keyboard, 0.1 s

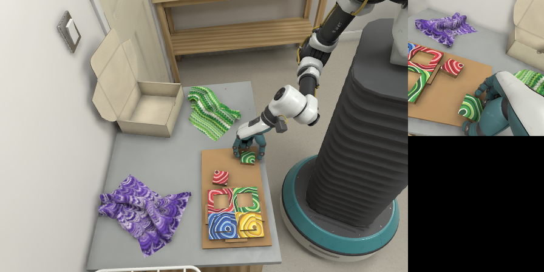R 60 771 514, -5 95 -31, -98 0 19, 36, tips 15 12 124, 15 82 126, 6 44 74, -10 41 66, -21 40 59. Base. Camera 1602, -9 78 61, 99 11 0

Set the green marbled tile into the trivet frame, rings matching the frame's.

-
